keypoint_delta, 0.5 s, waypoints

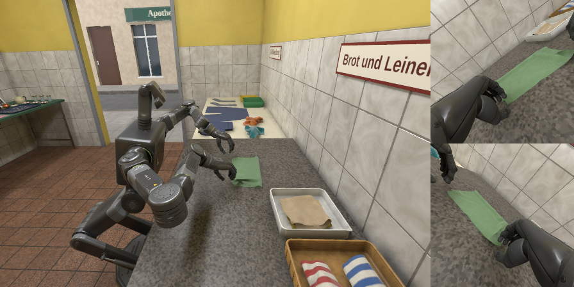R 36 552 844, 23 96 13, 92 -26 29, 20, tips 15 29 124, 21 64 125, 4 65 125, -12 65 122, -28 67 109. L 54 551 1113, 25 95 -17, -93 29 21, 21, tips 15 -29 124, 21 -65 125, 4 -64 125, -13 -65 121, -28 -67 109. Base. Camera 604, -1 41 91, 100 3 0

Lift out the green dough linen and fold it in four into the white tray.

R499485499500499499492503496t500500500i500500500m500500500r500501500l500500500 L496486505492502502501500500t500501500i500499500m500500500r500500500l500500500 B500500500
